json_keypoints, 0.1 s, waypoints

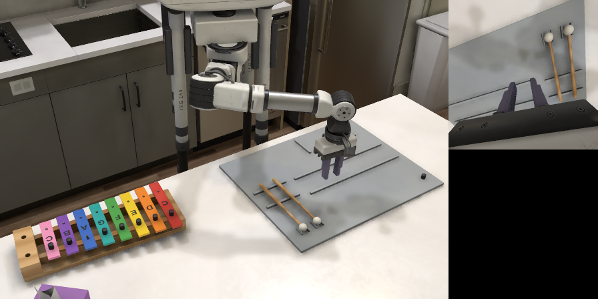R 667 238 114, 0 -1 -100, 29 -96 1, 29. Base. Camera 1773 -234 1041, -80 12 -59, 15 99 0
{"arm": {"points": [667.0, 239.8, 233.7, 660.3, 261.6, 113.4, 674.5, 214.6, 114.1]}, "base": [0.0, 0.0, 0.000]}

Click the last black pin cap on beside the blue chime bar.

{"arm": {"points": [651.2, 346.1, 234.2, 643.6, 368.0, 113.9, 657.9, 321.1, 114.5]}, "base": [0.1, -0.3, 0.000]}
